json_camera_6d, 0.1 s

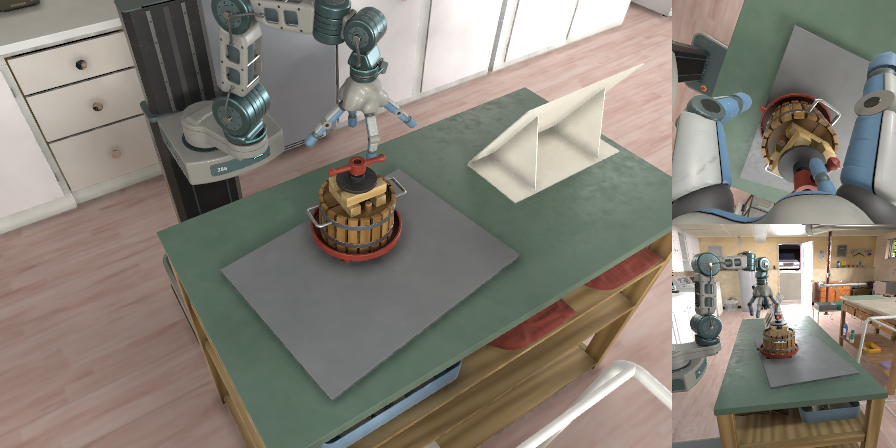R 60 -202 1232, 1 70 71, 28 68 -67, 117, tips 0 -68 158, 124 0 138, 0 67 158, -124 0 138. Base. Camera 1832, -1 -70 -71
{"arm": {"position": [0.060, -0.202, 1.232], "rotation": [0.961, -0.202, 0.191, 0.278, 0.684, -0.674], "gripper": 0.117, "thumb": [0.000, -0.068, 0.158], "index": [0.124, 0.000, 0.138], "middle": [0.000, 0.067, 0.158], "ring": [-0.124, 0.000, 0.138]}, "base": [0.000, 0.000, 0.000]}

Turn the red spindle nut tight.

{"arm": {"position": [0.063, -0.165, 1.198], "rotation": [0.933, -0.267, 0.243, 0.361, 0.662, -0.657], "gripper": 0.117, "thumb": [0.000, -0.069, 0.158], "index": [0.124, 0.000, 0.138], "middle": [0.000, 0.067, 0.158], "ring": [-0.124, 0.000, 0.138]}, "base": [0.000, 0.000, 0.000]}
